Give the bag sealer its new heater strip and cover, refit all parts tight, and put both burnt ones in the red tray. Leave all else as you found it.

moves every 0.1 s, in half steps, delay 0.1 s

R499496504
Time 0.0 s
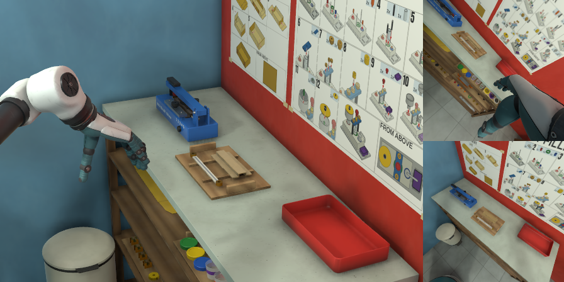C525 R445655552500600500582500557096t515488623i521606624m504606625r487607622l472604602e381624472

R499490504e499512504
R499476503e502528512
R499458503e503534522
R499444503e505524528
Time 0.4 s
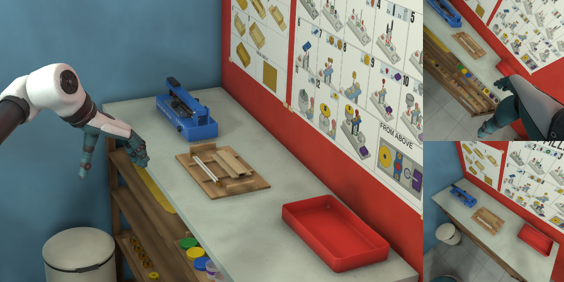C525 R445652552500600501582500557096t515488623i521606624m504606625r487607622l472604602e382628474

R499436504e505508530
R499440504e504494526
R499442504e502480520
R499448504e501472515
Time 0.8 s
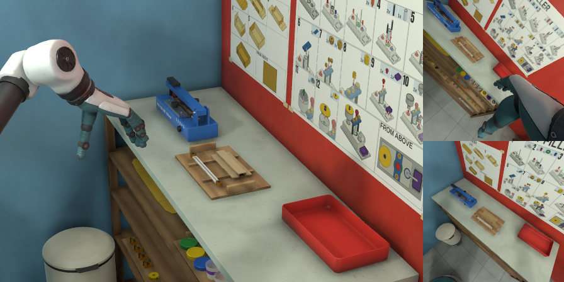C525 R445641552500600501582500557096t515488623i521606624m504606625r487607622l472604602e383628479

R499452504e499466509
R499462503e495462504
R499478503e493472498
hold
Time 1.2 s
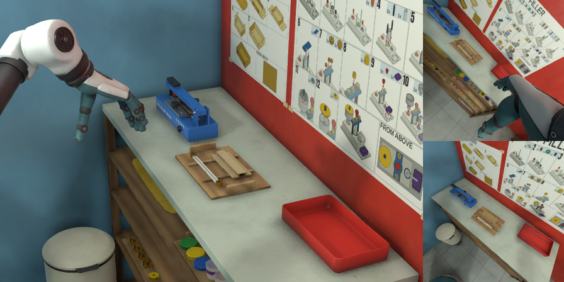C525 R445633552500600500582500557096t515488623i521606624m504606625r487607622l472604602e382622481

hold
hold
hold
hold
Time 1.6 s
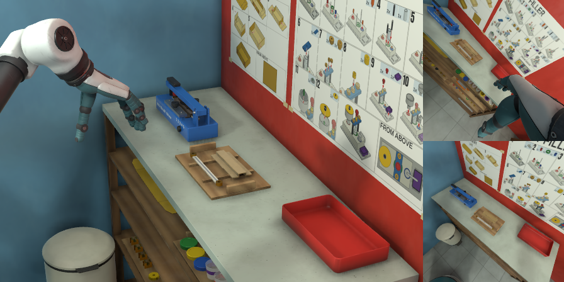C525 R445634552500600500582500557096t515488623i521606624m504606625r487607622l472604602e382623481

B501500501
B504500506
B510500514
B517500523
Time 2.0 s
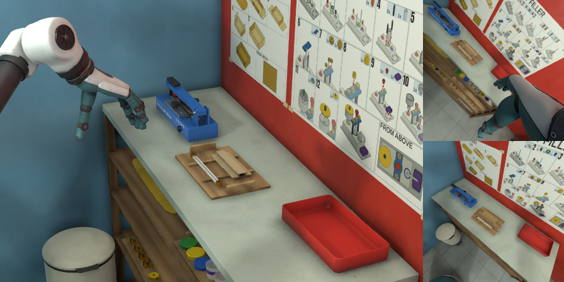C525 R446633555500600500581500559096t515488623i521606624m504606625r487607622l472604602e385623484

B524500532
B530500540
B534500547
B539501553
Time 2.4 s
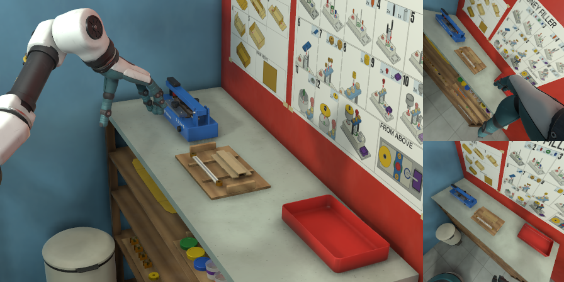C525 R456634578500600500574500567096t515488623i521606624m504606625r487607622l472604602e403623501

B543501560
B547502564
B550502569
B552502571
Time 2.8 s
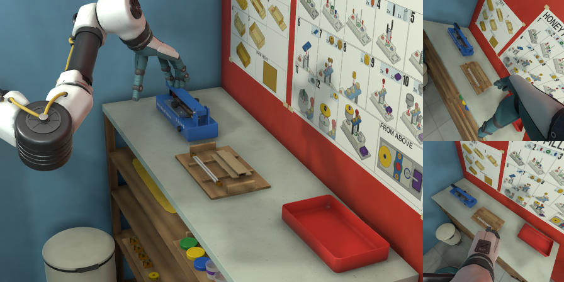C525 R466633618500600500561500579096t515488623i521606624m504606625r487607622l472604602e428623532

B552502573
B553502574
B553502574
B553502572
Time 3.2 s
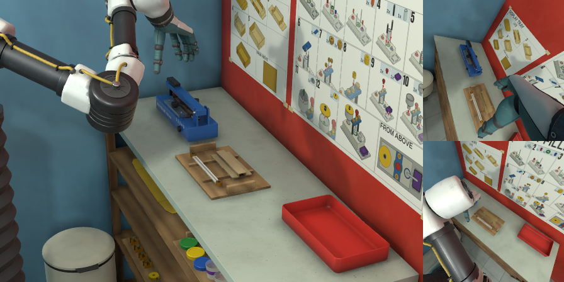C525 R469634666500600500543500590096t515488623i521606624m504606625r487607622l472604602e449623574

B550502569
B547502565
B544501561
B540501555
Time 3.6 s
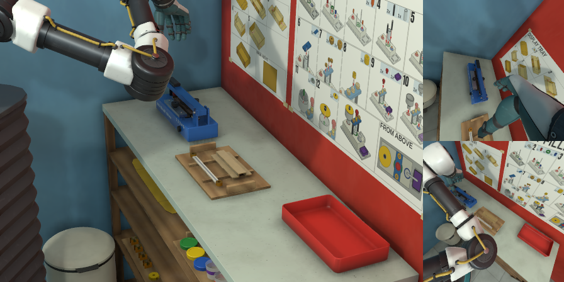C525 R463634710500600500526500597096t515488623i521606624m504606625r487607622l472604602e461623615

B535501548
B530501541
B524500533
B518500525
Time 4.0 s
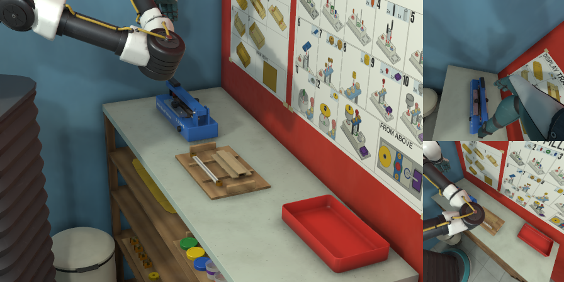C525 R455634737500600500514500599096t515488623i521606624m504606625r487607622l472604602e465622641

B512500516
B505500507
hold
hold
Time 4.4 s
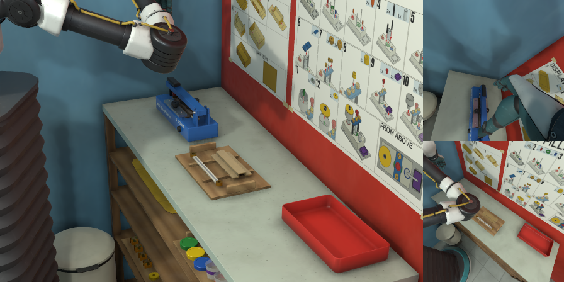C525 R452634743500600500511500599096t515488623i521606624m504606625r487607622l472604602e465622648

hold
hold
hold
hold
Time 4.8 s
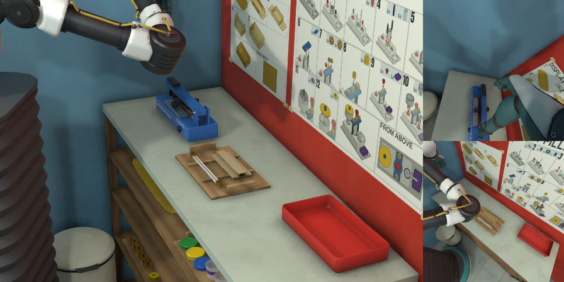C525 R453634742500600500511500599096t515488623i521606624m504606625r487607622l472604602e465623648

hold
R496496501
hold
hold
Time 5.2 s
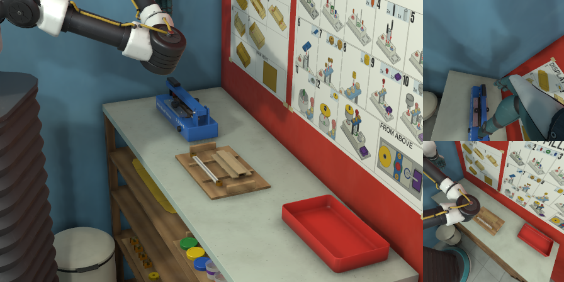C525 R452634742500600500511500599096t515488623i521606624m504606625r487607622l472604602e465623648

hold
Rr500499500
Ri501500500m501500500r500482501l500495503
Ri502500500r501452490l503467506
Ri502500500m502500500r502438461l507440489
Rr502458450l507444459
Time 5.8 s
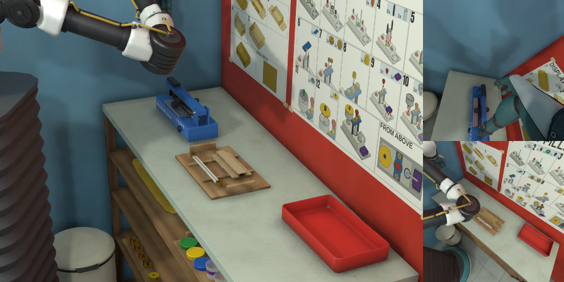C525 R452634742500600500511500599096t515488623i523605624m505606625r488569617l474581609e465623648

Rr501484463l502473455
Rr501499482l501495474
Rl500501493
R499496503t500504501i500494501m500495500r500500495l501500495
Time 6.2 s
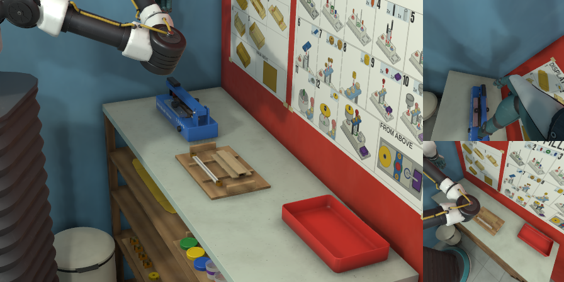C525 R452634742500600500511500599096t515488623i523606624m506606625r490540569l478538564e465623648

R512496511500506500500t500512501i500485501m500488500
R528496522500516500500t500512501i501486501m500488500
R550496536500526500500t500513500i501489500m500488500
R564498549500534500500t500512500i500489500m500488500
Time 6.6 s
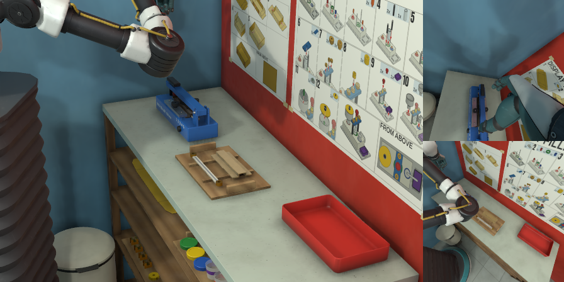C525 R456633744499600500517500599078t515500624i524591626m506594625r490540566l479539559e460630655

R569498551499536498500t500513500i500489500m500488500
R567500550499536498500t500506500i500500499
R557510540499536498500t500508500i500498500m500497500
R548526533499538498500t500502500i500496500m500497500
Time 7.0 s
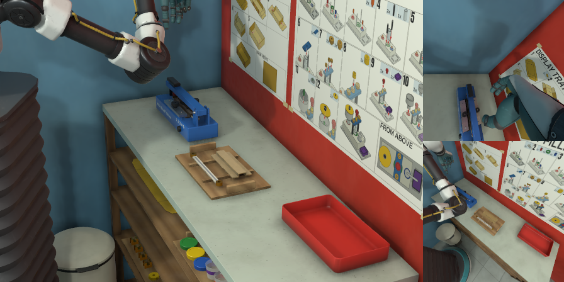C525 R469634754499600500538500592055t515512624i524583625m506581625r490540566l479539559e449637672

R531550517501538497500t500503500m500496500
R515568508501538497500t500508499i500496500m500494499r500500499l500501499
R504584499501538497500t500501500i500499500m500498500r500501500l500501500
R497590499499538498500r500500501
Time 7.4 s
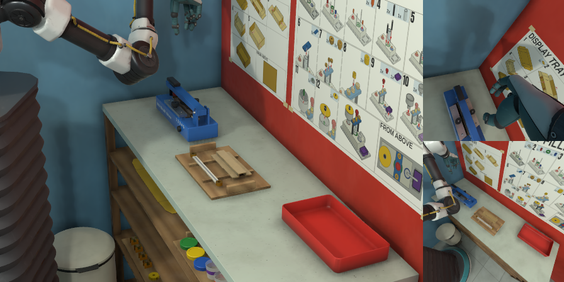C525 R474644757499600500559500581043t515519624i524577625m506576625r490540565l479539559e442644675

R497594499499538498500r500500501l500500501
R497592499499540498500
R497592499499540498500
R497590499500538500500
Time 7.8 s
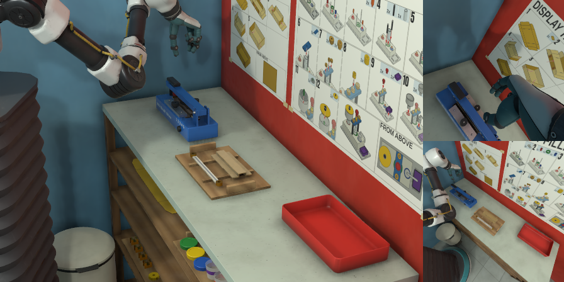C525 R474662757500600500577500563046t515516624i524577625m506577625r490540566l478539560e432652674

R497590499500536500500
R499584498502536499500
R497572499501528497500
R497556499499516498500
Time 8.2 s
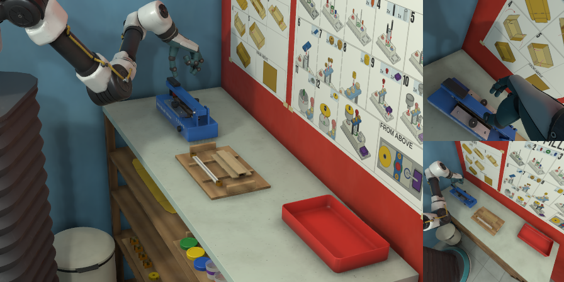C525 R474679757500600500590500543046t515516624i524577625m506577625r490540566l478539560e425657675

R497534497
R499512496500502500500
hold
hold
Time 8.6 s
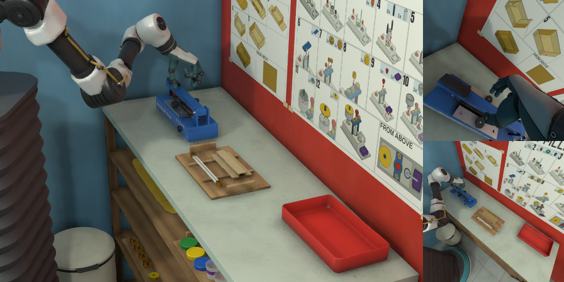C525 R474685757500600500592500539046t515516624i524577625m506577625r490540566l478539560e423658675

R497496499
hold
hold
R496492499
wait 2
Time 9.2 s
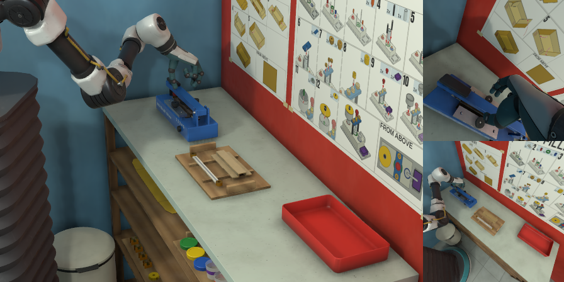C525 R474685757500600500592500539046t515516624i524577625m506577625r490540566l478539560e423658675

hold
R496506495
R495516491
R495524491
R496524493
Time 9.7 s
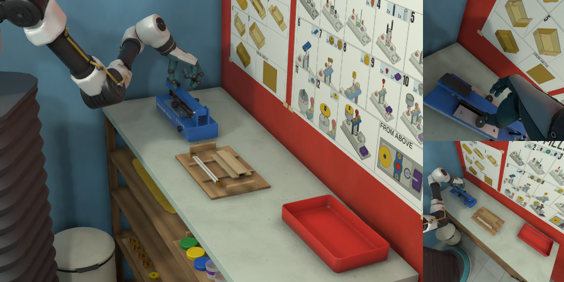C525 R474687757500600500592500539046t515516624i524577625m506577625r490540566l478539560e423659673

R497526497
R497526497
R497514499
R497504499
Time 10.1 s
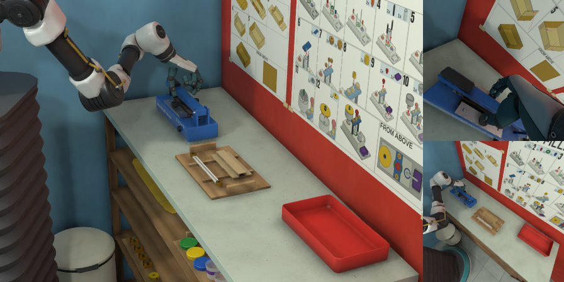C525 R474692756500600500592500539046t515516624i524577625m506577625r490540566l478539560e422660672

hold
hold
Rt500505500i500495500m500495500
hold
Rt500505500i500495500m500495500
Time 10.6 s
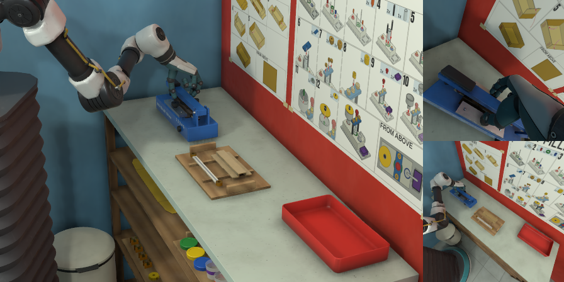C525 R474693756500600500592500539041t515518624i524574626m506574625r490540566l478539560e421660672

Rt500505500i500495500m500495500
Rt500504500i500495500m500495500
Rt500504500i500494500m500495500
Rt500504500i500494500m500495500
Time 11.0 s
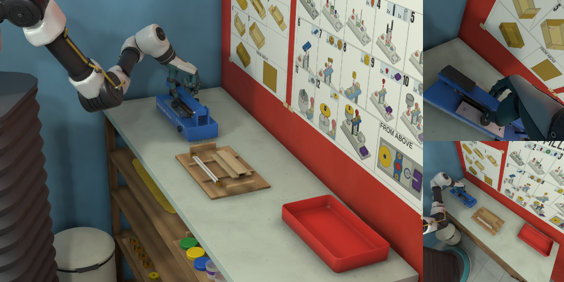C525 R474693756500600500592500539029t515524625i524568626m506568625r490540566l478539560e421660672

Rt500505500i500494500m500495500
Rt500501499i500498499m500499499
Rt501512497i499494498m500495498r500500498l501500499
Rt502523493i498490497m500491496r500500497l501500497
Rt503529490i498486496m500487495r500500497
